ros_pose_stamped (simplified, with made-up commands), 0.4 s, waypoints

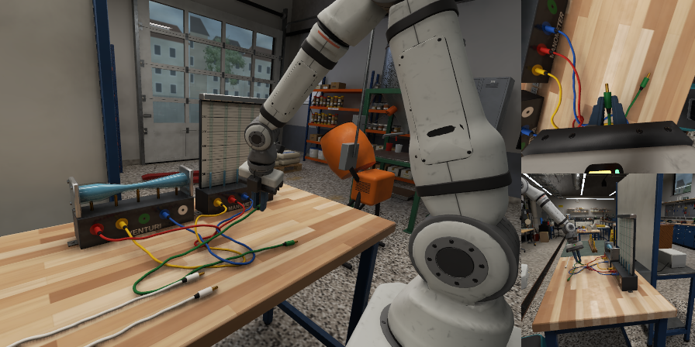R 506 -120 966, 18 -28 -94, -97 -17 -14, 12. Camera 93 450 1237, 57 -78 -25, -80 -60 6
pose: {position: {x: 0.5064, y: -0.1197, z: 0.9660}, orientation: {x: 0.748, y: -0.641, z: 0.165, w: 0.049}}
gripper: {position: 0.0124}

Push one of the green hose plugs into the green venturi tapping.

pose: {position: {x: 0.6061, y: -0.0102, z: 0.9764}, orientation: {x: 0.888, y: -0.426, z: 0.174, w: -0.018}}
gripper: {position: 0.0003}
